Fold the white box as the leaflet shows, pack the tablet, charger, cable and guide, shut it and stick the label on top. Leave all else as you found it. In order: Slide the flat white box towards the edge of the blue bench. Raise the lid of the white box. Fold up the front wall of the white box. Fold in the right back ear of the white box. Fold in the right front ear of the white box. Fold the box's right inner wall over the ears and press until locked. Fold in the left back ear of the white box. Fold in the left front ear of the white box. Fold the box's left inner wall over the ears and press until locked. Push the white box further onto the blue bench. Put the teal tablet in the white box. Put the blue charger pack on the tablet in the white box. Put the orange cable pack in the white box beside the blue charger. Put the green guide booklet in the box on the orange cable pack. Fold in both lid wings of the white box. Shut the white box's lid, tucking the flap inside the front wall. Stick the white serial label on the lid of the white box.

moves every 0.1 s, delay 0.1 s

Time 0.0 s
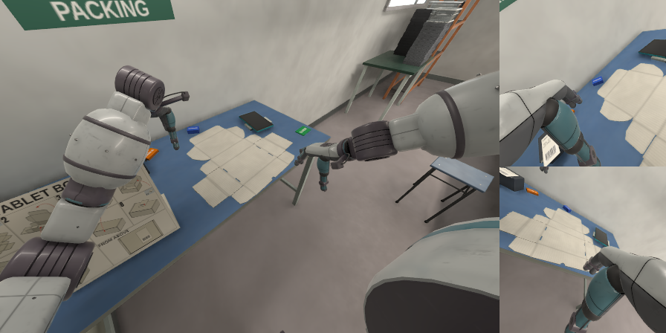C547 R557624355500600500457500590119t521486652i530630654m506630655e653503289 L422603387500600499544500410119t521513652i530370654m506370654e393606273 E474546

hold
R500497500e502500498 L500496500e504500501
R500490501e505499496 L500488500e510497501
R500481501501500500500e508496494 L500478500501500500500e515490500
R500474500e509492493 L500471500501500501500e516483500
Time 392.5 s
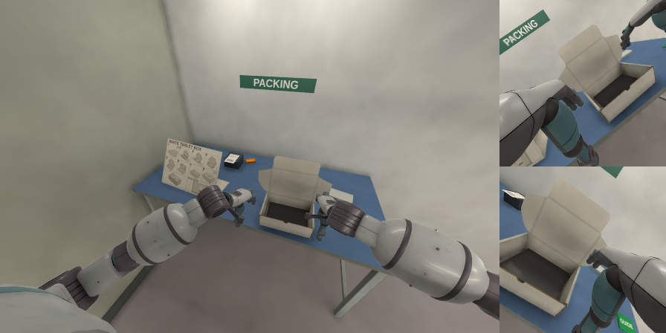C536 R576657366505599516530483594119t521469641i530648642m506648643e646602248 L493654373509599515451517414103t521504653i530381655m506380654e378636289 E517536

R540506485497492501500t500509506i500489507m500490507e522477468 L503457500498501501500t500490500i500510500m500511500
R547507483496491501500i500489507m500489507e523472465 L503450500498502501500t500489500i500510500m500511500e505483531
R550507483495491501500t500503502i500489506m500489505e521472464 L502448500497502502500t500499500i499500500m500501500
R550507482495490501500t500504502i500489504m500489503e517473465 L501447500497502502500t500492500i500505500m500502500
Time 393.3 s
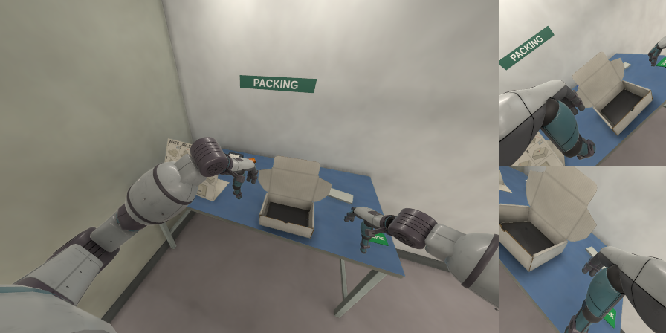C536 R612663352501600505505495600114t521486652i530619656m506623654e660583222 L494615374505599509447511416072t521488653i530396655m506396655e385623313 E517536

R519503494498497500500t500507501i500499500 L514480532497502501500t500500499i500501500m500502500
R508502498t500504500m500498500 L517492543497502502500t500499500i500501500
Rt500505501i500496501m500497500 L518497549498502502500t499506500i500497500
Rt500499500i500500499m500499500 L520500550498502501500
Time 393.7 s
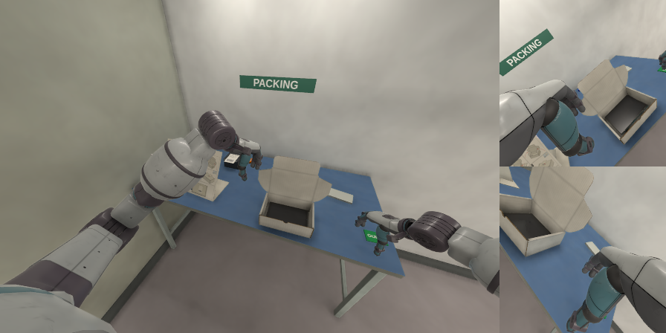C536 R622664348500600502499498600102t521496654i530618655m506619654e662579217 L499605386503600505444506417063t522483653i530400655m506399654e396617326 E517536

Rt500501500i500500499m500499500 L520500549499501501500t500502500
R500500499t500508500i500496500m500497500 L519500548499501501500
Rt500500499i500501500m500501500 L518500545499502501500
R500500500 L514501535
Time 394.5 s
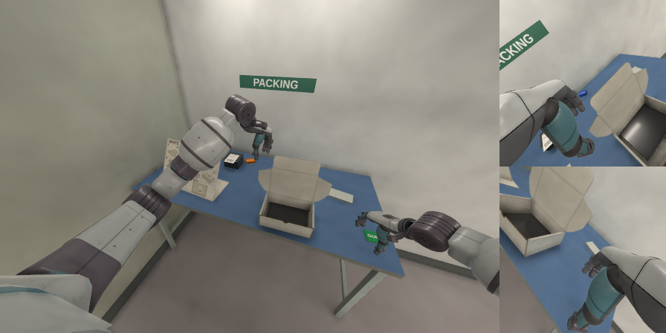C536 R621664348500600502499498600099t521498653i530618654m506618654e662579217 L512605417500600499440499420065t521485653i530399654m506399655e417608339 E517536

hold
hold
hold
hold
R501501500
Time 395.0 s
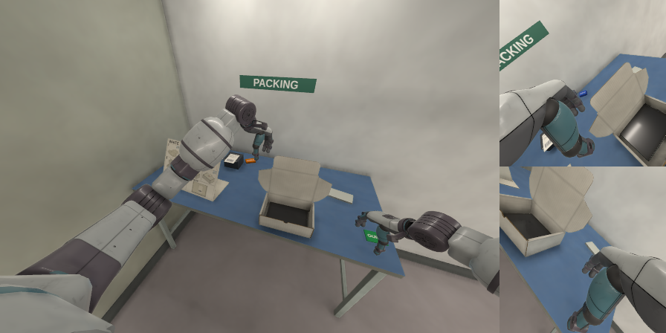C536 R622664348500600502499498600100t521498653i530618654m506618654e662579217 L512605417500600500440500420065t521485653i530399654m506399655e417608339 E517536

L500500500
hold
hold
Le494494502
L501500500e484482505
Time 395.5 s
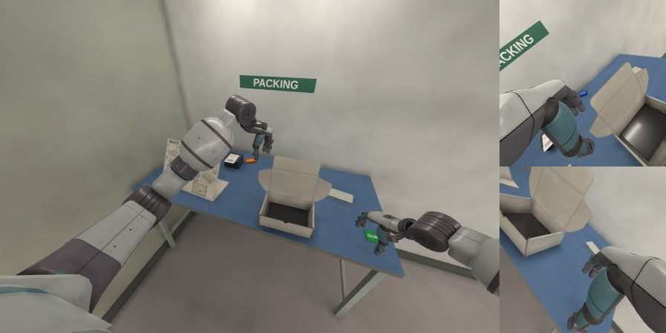C536 R622664348500600502499498600100t521498653i530618654m506618654e662579217 L512605418500600500440500420065t521485653i530399654m506399655e417608340 E517536

Le477474506
Le476471506
Le477470505
Le479470505
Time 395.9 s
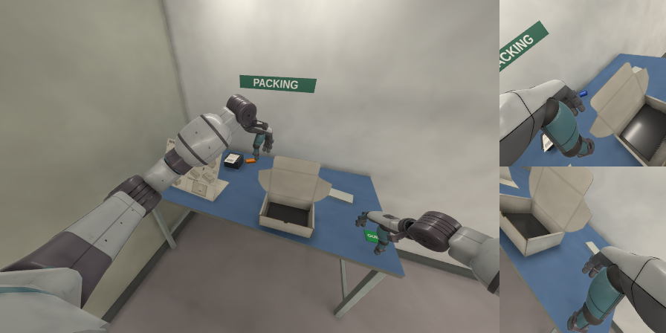C536 R622664348500600502499498600100t521498653i530618654m506618654e662579217 L513605417500600500440500420065t521485653i530399654m506399655e409598342 E517536

Le481469504
Le483470503
Le485469503
Le486469503
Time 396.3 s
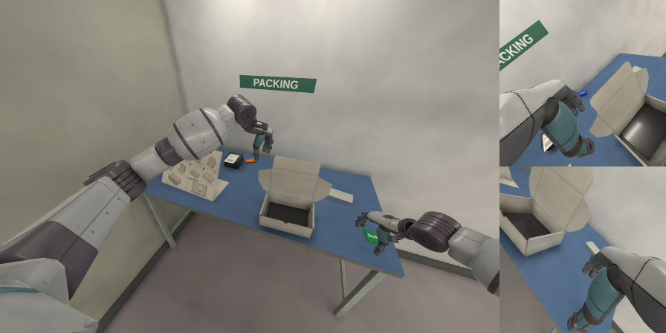C536 R622664348500600502499498600100t521498653i530618654m506618654e662579217 L513605417500600500440500420065t521485653i530399654m506399655e401585344 E517536

Le488469502
Le489469502
Le491469502
Le493471501
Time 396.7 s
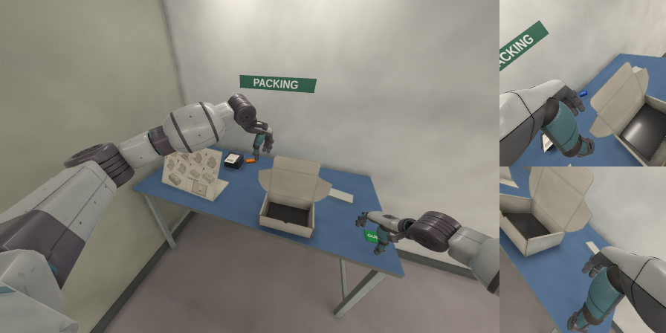C536 R622664348500600502499498600100t521498653i530618654m506618654e662579217 L513605418500600500440500420065t521485653i530399654m506399655e396571345 E517536

Le494470501
L500498500e495468500
Le497470500
Le498469500
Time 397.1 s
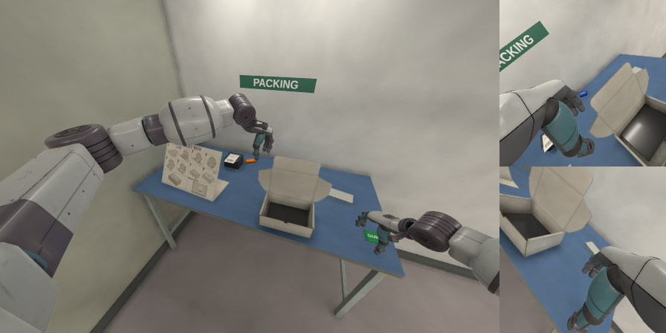C536 R622664348500600502499498600100t521498653i530618654m506618654e662579217 L512605417500600500440500420065t521485653i530399654m506399655e394558346 E517536

Le499470500
Le501471499
Le502469499
Le503469498
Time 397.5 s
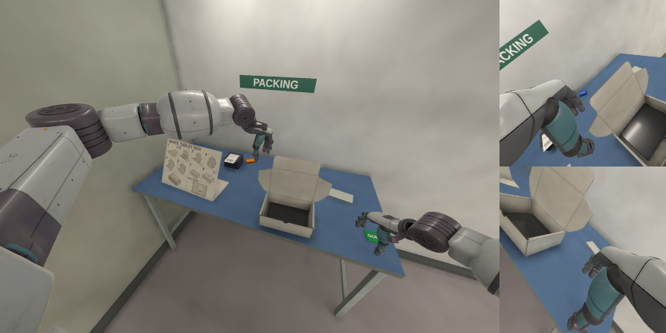C536 R622664348500600502499498600100t521498653i530618654m506618654e662579217 L512605417500600500441500420065t521485653i530399654m506399655e394545346 E517536

L499503499
Le501491499
hold
hold
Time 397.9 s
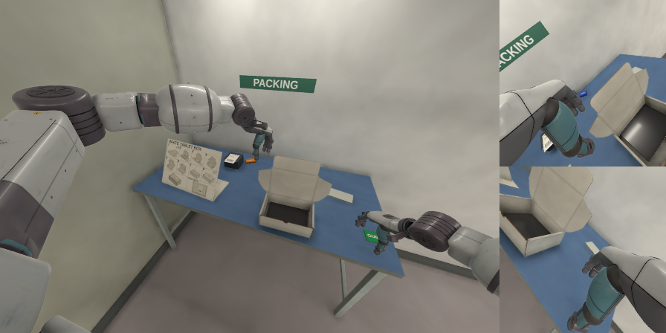C536 R622664349500600502499498600100t521498653i530618654m506618654e662579218 L512605418500600500440500420065t521485653i530399654m506399655e394537345 E517536

hold
B501501499
B508504494
B519509486
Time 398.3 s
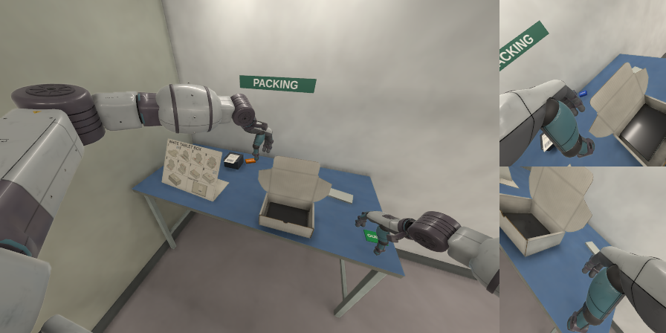C536 R622664349500600502499498600100t521498653i530618654m506618654e662580218 L512605418500600500440500420065t521485653i530399654m506399655e394537345 E517536

B531515476
B541520468
B549524462
B555526459
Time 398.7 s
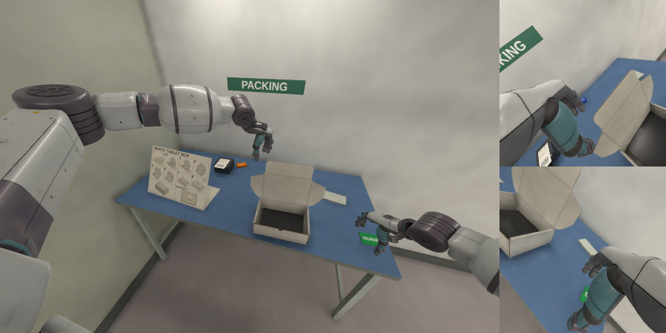C536 R622664349500600502499498600100t521498653i530618654m506618654e662580218 L512605418500600500440500420065t521485653i530399654m506399655e393537342 E517535

B557527457
B557527457
B554525458
B548522462
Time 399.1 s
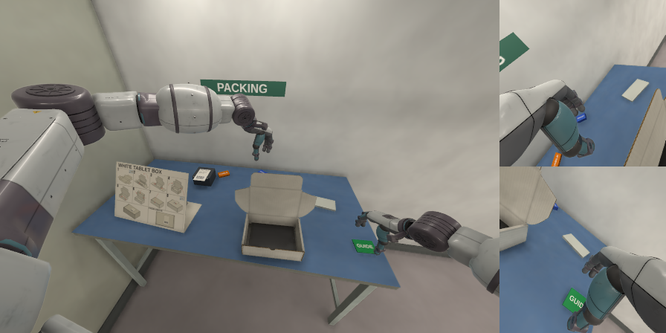C536 R622664348500600502499498600100t521498653i530618654m506618654e663579217 L513605418500600500440500420065t521485653i530399654m506399655e393537340 E517536

B540519469
B531515477
B520510485
hold
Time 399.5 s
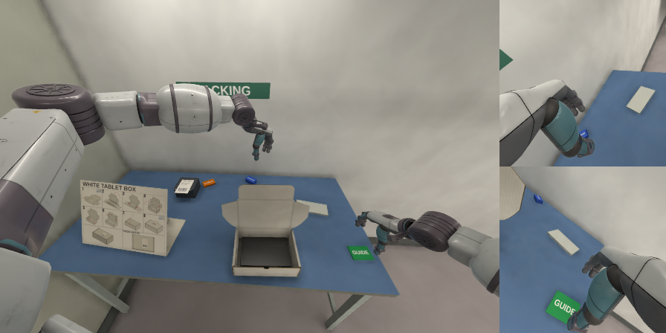C536 R622665348500600501499499600100t521498653i530618654m506618654e662579216 L512606417500600499440499420065t521485653i530399654m506399655e394537342 E517536

hold
hold
hold
hold
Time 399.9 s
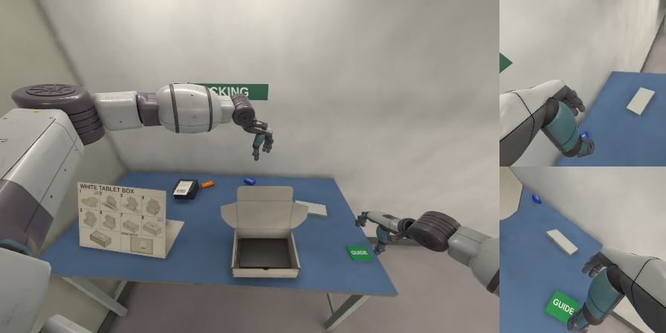C536 R622664349500600502499498600100t521498653i530618654m506618654e662580219 L512605418500600500440500420065t521485653i530399654m506399655e395537346 E517536

hold
hold
hold
hold
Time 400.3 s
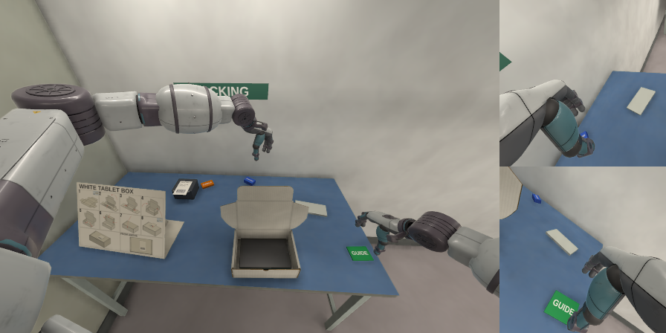C536 R622665348500600502499498600100t521498653i530618654m506618654e662579217 L512605417500600500440500420065t521485653i530399654m506399655e395537345 E517536

hold
L499505506t500498500i500502500m500502500
L497512514t500496500m500501500
L493522523t500499500i500501500m500501500
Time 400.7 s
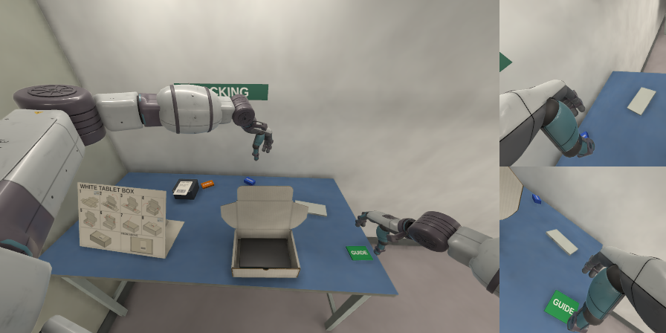C536 R622664349500600502499498600100t521498653i530618654m506618654e662580218 L512606420500600500440500420064t521484653i530400654m506400655e395537346 E517536

L491529531m500501500
L490533536e512516507
L490534538e515517507
L489534539501500500500e516520507
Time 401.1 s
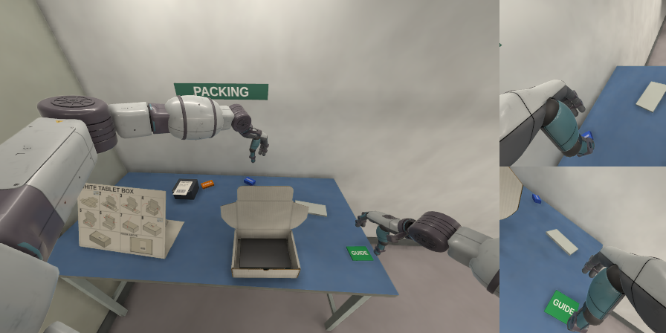C536 R622664348500600502499498600100t521498653i530618654m506618654e662580217 L508619433500600499440499420062t521483653i530401654m506401655e399543348 E517536

L490535539e518522508
L489537538e520523508
L490538536e522525507
L492538532e522526505
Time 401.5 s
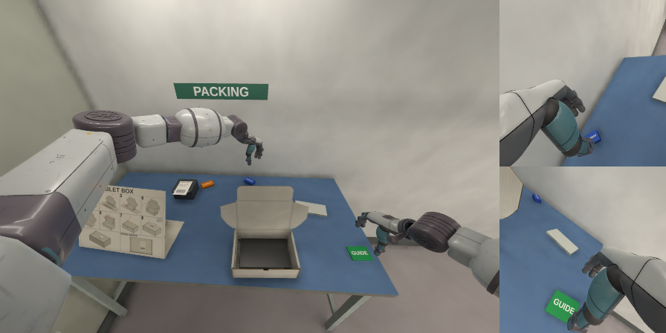C536 R622664348500600502499498600100t521498653i530618654m506618654e662580217 L504634449500600499440499420062t521483653i530401654m506401655e407553351 E517536

L493544525e522529505
L495550519e522531503
L497550516e522532501
L498549514e524532500
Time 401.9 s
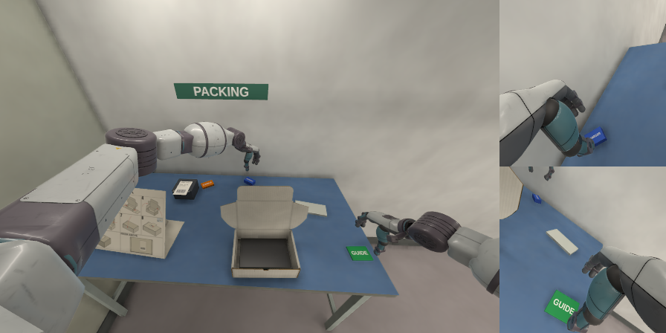C536 R622664348500600502499498600100t521498653i530618654m506618654e662580217 L501654459500600499440499420062t521483653i530401654m506401655e417565353 E517536

L497550512e525533499
R500500500 L498541509
L499529507
L499514504
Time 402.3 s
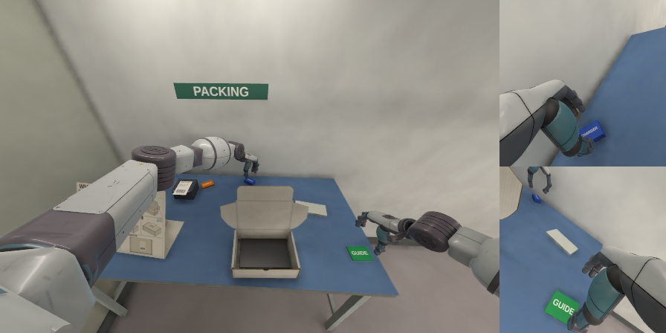C536 R622664348500600502499498600100t521498653i530618654m506618654e662579217 L500672463500600499440499420062t521483653i530401654m506401655e427579353 E517536

L500505501
hold
hold
L499506501t500498500i500502500m500501500
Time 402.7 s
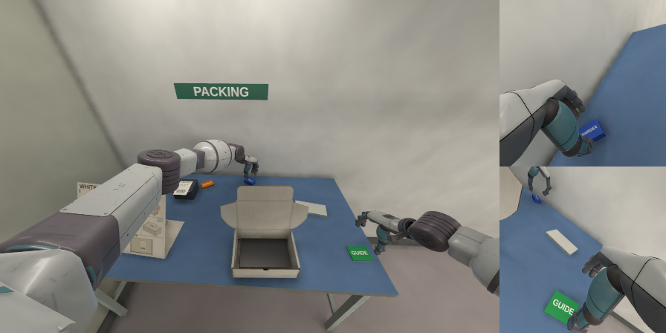C536 R622664348500600502499498600100t521498653i530618654m506618654e662579217 L500675465500600500440500420062t521483653i530401654m506401655e430582353 E517536

L499510502t500497500
L499518502t500499500i500501500
L499521502t500498500i500502500m500501500
L499522501t500494500i500504500m500503500
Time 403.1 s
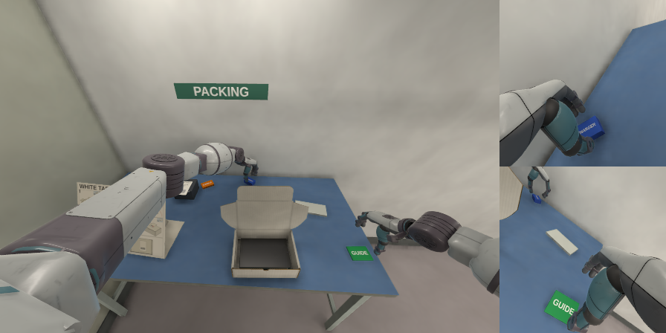C536 R622664348500600502499498600100t521498653i530618654m506618654e662579217 L500680465500600499440500420059t521481653i530402654m506402655e433585352 E517536

L500518501t500498500i500503500
L500513501t500496500i500505500m500506500
L499509500t500494500i500507500m500508500
L500504500t500491500i500509500m500510500
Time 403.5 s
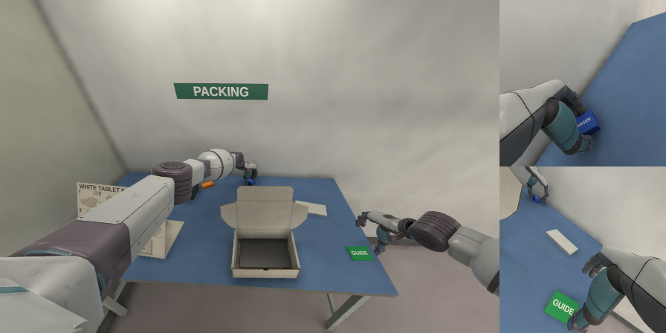C536 R622664348500600502499498600100t521498653i530618654m506618654e662579217 L499687465500600499440500420050t522477653i530407654m506407655e438591350 E517536

Lt500490500i500510500m500510500
Lt500495500i500504500m500505500
Lt500499499i500500499m500500499
L500501500t500495499i500502499m500500499
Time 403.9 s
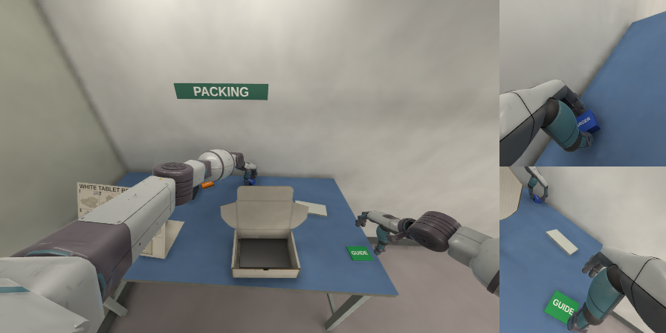C536 R622664348500600502499498600100t521498653i530618654m506618654e662579217 L499688465500600500440500420038t522472654i530414655m506414655e439592350 E517536

Lt500491498i500505499m500502499
Lm500503499
L500499500t501491498i500506499m500504499
L500497500
L500493500i500506499
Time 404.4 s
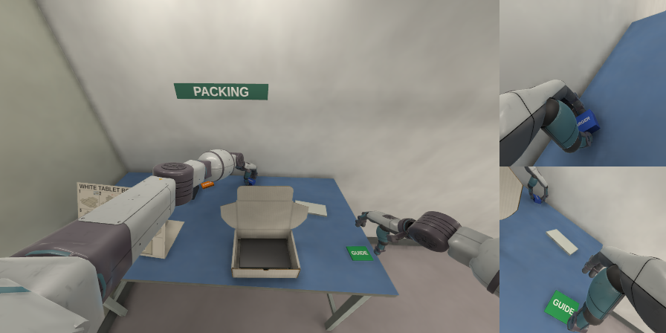C536 R622664348500600502499498600100t521498653i530618654m506618654e662579217 L499688465500600500440500420037t522471653i530414654m506413654e439592350 E517536

L500484498m500504499
L500475496e478477505
L499465494
L499460491
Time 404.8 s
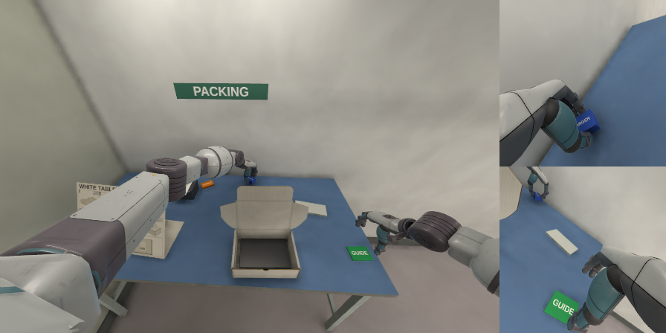C536 R622664348500600502499498600100t521498653i530618654m506618654e662579217 L499682465500600500440500420037t522471653i530414654m506414654e433586351 E517536

L499462490
L500466492
L500477495
L500488498
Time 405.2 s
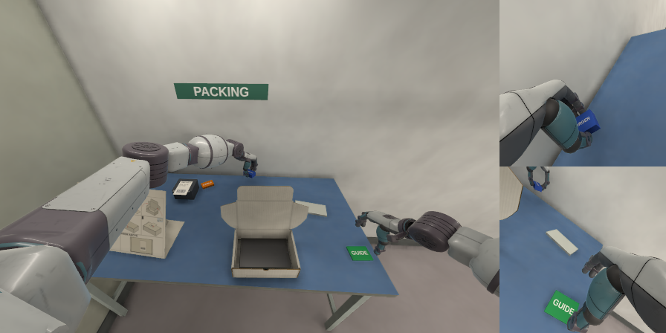C536 R622664348500600502499498600100t521498653i530618654m506618654e662579217 L499666461500600500440500420037t522471653i530414654m506414654e422575353 E517536

L501497499
hold
hold
hold
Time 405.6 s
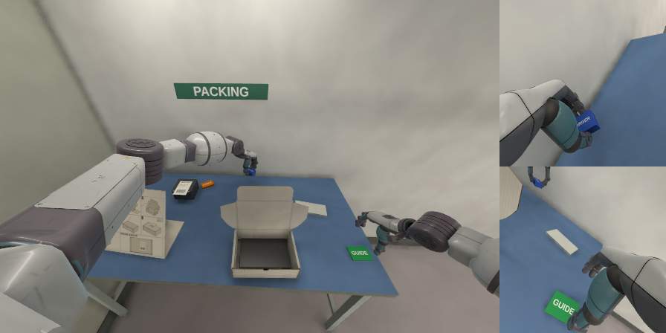C536 R622664348500600502499498600100t521498653i530618654m506618654e662579217 L499663460500600500440500420037t522471653i530414654m506414654e420573353 E517536

hold
hold
L501493497500499500500e496490501
L502484493e491483500
L503469488500498500500e484475499
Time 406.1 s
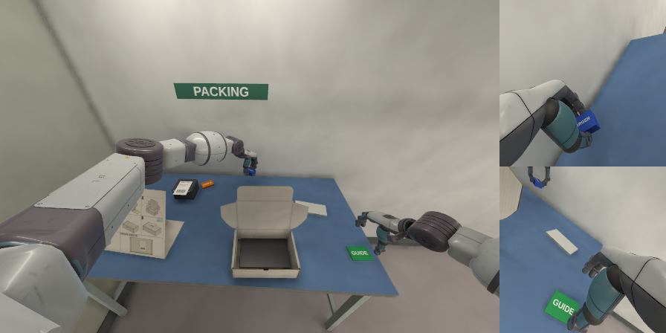C536 R622664348500600502499498600100t521498653i530618654m506618654e662579217 L499662460500600500441500420037t522471653i530414654m506414654e419571353 E517536

L504460483500498500500e480471498
L506454480500498500500e479469497
L506452480499497500500e481469496
L506451481499497500500e483470496
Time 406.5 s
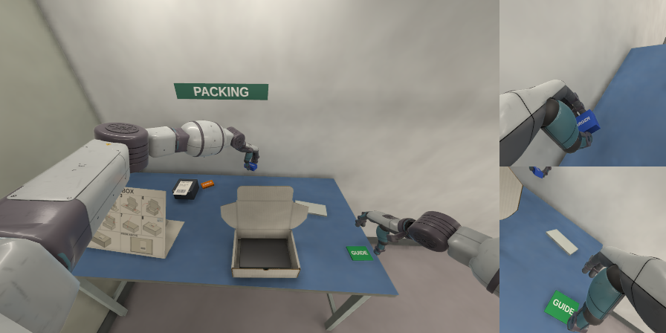C536 R622664348500600502499498600100t521498653i530618654m506618654e662580218 L501646454500600501443501418037t522471653i530414654m506414654e411560352 E517536

L507452480499497500500e485472496
L506454478499497500500e486473495
L507455475499497500500
L508462468499496501500
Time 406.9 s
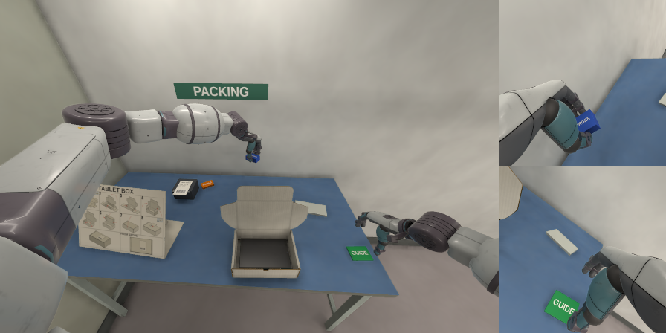C536 R622664348500600502499498600100t521498653i530618654m506618654e662579217 L504625445501600501447501415037t522471653i530414654m506414654e404547350 E517536

L511473461499495501500
L512479456499495500500e487483493
L513481453499495500500e489484493
L513484451499494500500e492486494
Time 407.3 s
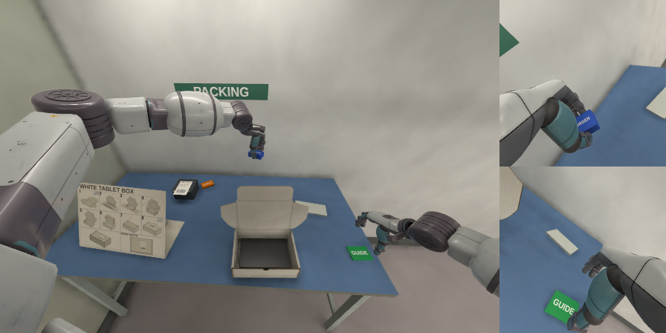C536 R622664348500600502499498600100t521498653i530618654m506618654e662580217 L508612429500600501453501412037t522471653i530414654m506414654e398539347 E517536

L513486450499494500500e494488496
L513490449499494500500e498491498
L513494449499494501500e500493499
L513495449499494501500e504492500
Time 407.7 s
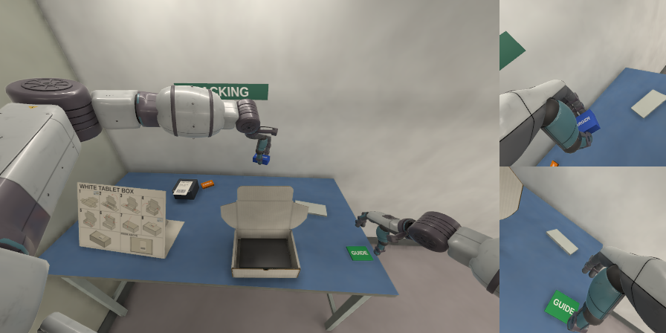C536 R622665348500600502499498600100t521498653i530618654m506618654e662580217 L513606407501600501462501408037t522471653i530414654m506414654e395534345 E517536

L513500448499494501500e507493502
L513502448499493500500e510495504
L514500448499493500500e513495505
L513500448499494501500e517494506
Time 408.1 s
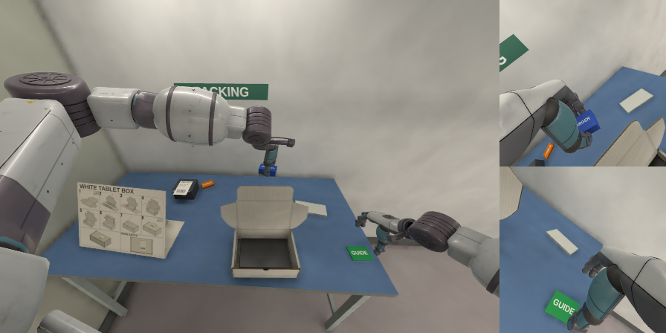C536 R622664348500600502499498600100t521498653i530618654m506618654e662580217 L518605385501600501471501404037t522471653i530414654m506414654e396531345 E517536

L513501448499494501500e521493507
L513505450499494501500e525496509
L512509455499494501500e527499510
L509521464498495501500e526507510
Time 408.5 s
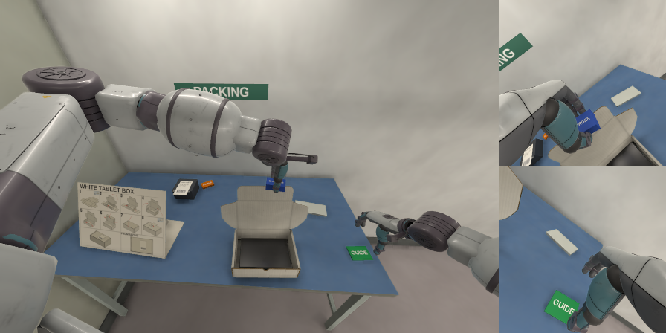C536 R622665349500600502499498600100t521498653i530618654m506618654e662580218 L523606364501600501480501402037t522471653i530414654m506414654e405529348 E517536

L506534474499495501500e523516511
L504545482499496500500e521524510
L503550486499497500500e519529509
L502551488499497500500e518531508
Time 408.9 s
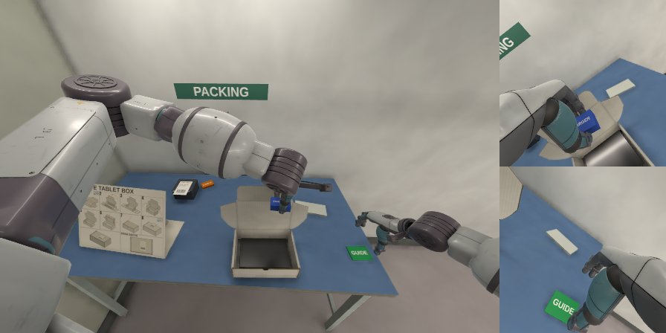C536 R622665348500600502499498600100t521498653i530618654m506618654e662580218 L526619351500600500488500401037t522471653i530414654m506414654e414535352 E517536

L502552488500496500500t499491499e519533507
L502552488500496500500e519535505
L503551488500497500500e518535503
L502551488500497500500e518536502
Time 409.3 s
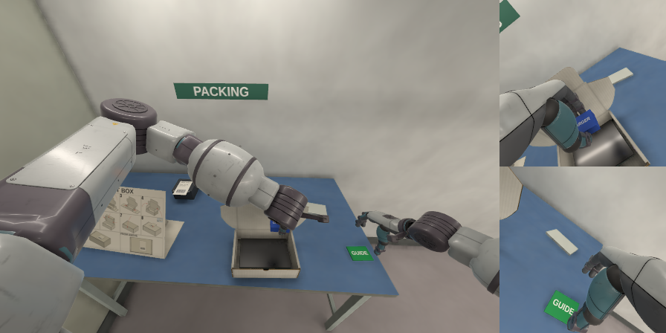C536 R622664348501600502499498600100t521498653i530618654m506618654e662579217 L527641346500600500493500400037t521472653i530414654m506414654e422549355 E517536

L501551489500497500500e517536501
L501548492500498500500e514533500
L502544495500498500500e512530498
L501541497e509527497
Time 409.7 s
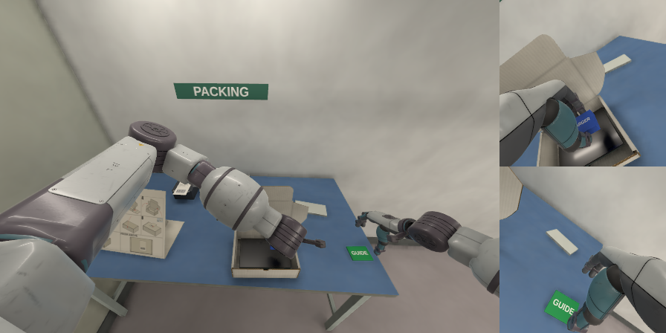C536 R622664348500600502499498600100t521498653i530618654m506618654e662579217 L528663341500600499497499400037t521472653i530415654m506414654e430564356 E517536

L500537499e506523497
L499532499t501491498e504519497
L500525500e503515497
L500516500e502510498
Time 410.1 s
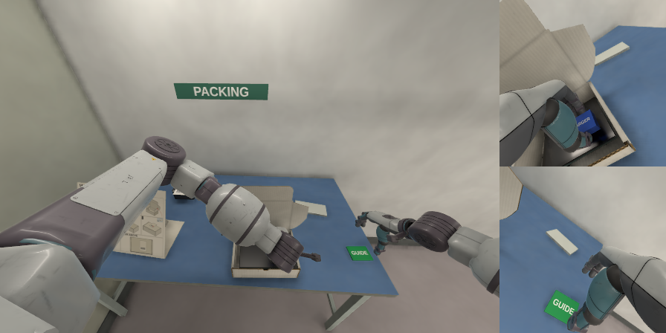C536 R622664348500600502499498600100t521498653i530618654m506618654e662580217 L528679340499600499499499400037t521472653i530415654m506414654e433575354 E517536

L499511500t501493499i500504499m500503499e501507499
L500506500501500499500t500498500i500501500m500501500e500504500
Lt499500500i500499500m500499500
Lt500501500
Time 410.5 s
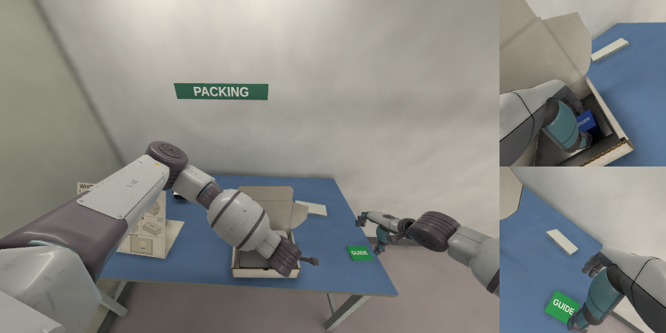C536 R622664349500600502499498600100t521498653i530618654m506618654e662579218 L528684341500600500498500400037t521472653i530415654m506414654e434578354 E517536

Li500499500m500498500
Lt500501500i500499500
Lt500503500i500496500m500497500
Lt501507500i500491500m500493500
